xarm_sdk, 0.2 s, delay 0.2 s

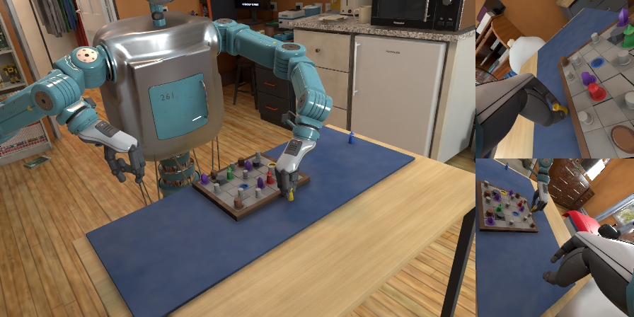R 512 -311 947, 0 0 -100, 79 62 0, 12, tips 15 28 124, 15 67 126, 7 43 74. L 646 29 814, 0 0 -100, -28 96 0, 3, tips 15 -32 124, 16 -57 125, 6 -44 71. Base. Camera 1234 -482 1341, -74 47 -48, 58 81 -11
right.set_servo_cartesian([511.5, -311.0, 947.4, 180.0, 0.2, 128.2])
right.set_gripper_position(109)
right.move_thumb(15.1, 27.6, 124.2)
right.move_index(15.2, 66.7, 125.6)
right.move_middle(6.7, 43.3, 73.7)
left.set_servo_cartesian([645.6, 29.1, 813.8, 180.0, 0.1, -164.0])
left.set_gripper_position(29)
left.move_thumb(15.3, -32.4, 124.0)
left.move_index(15.9, -57.4, 125.5)
left.move_middle(6.4, -44.0, 71.4)
base.move(0.0, 0.0, 0.0)

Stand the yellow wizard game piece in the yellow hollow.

right.set_gripper_position(111)
right.move_thumb(15.0, 27.7, 124.2)
right.move_index(14.8, 66.8, 125.4)
right.move_middle(6.6, 43.4, 73.8)
left.set_servo_cartesian([637.3, 33.2, 839.7, 180.1, 0.1, -162.5])
left.set_gripper_position(0)
left.move_thumb(16.1, -38.9, 122.4)
left.move_index(16.6, -52.6, 124.1)
left.move_middle(6.4, -44.0, 68.4)
